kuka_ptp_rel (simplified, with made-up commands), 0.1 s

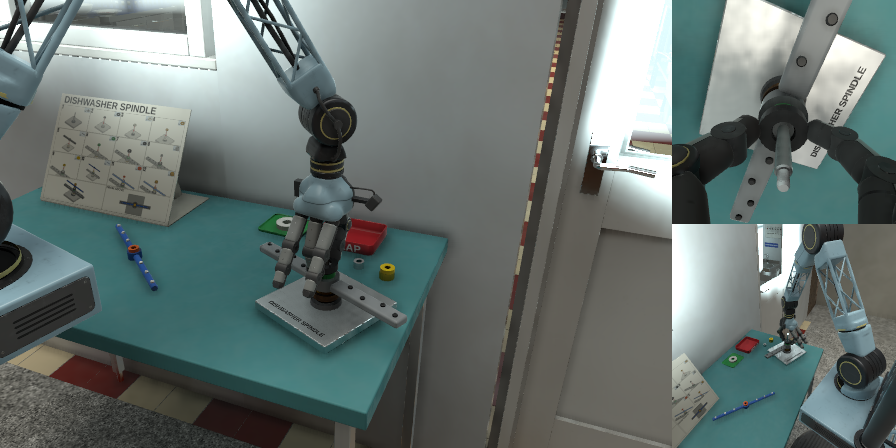R joints 16 31 -11 119 10 31 138, 567 -232 116, 0 0 -100, -99 -15 0, 39, tips 0 -33 175, 30 121 161, 0 29 177, -30 120 161. Torso joints 519. Camera -197 -794 669, 73 52 -45, 58 -81 1

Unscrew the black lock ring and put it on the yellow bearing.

PTP_REL {A1 2.96, A2 -0.01, A3 3.61, A4 0.01, A5 -3.65, A6 -0.28, A7 -8.03}
GRIP(23.6)
SET_index({index_x 0.0, index_y -2.0, index_z 1.2})
SET_ring({ring_x 0.0, ring_y -2.8, ring_z 1.9})
SET_torso({t1 1.0})
